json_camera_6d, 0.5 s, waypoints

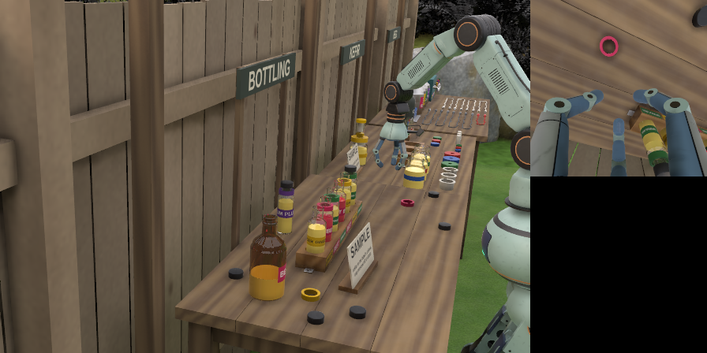R 436 -44 2183, -4 96 29, -46 24 -86, 50, tips 0 -33 147, 28 16 146, -29 17 147. Base. Camera 743, 4 -95 -30
{"arm": {"position": [0.436, -0.044, 2.183], "rotation": [0.889, 0.170, -0.425, -0.455, 0.238, -0.858], "gripper": 0.050, "thumb": [0.000, -0.033, 0.147], "index": [0.028, 0.016, 0.146], "middle": [-0.029, 0.017, 0.147]}, "base": [0.000, 0.000, 0.000]}

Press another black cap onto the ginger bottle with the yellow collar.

{"arm": {"position": [0.577, 0.006, 2.298], "rotation": [0.889, 0.169, -0.425, -0.455, 0.244, -0.856], "gripper": 0.051, "thumb": [0.000, -0.033, 0.146], "index": [0.028, 0.016, 0.146], "middle": [-0.029, 0.017, 0.147]}, "base": [0.000, 0.000, 0.000]}
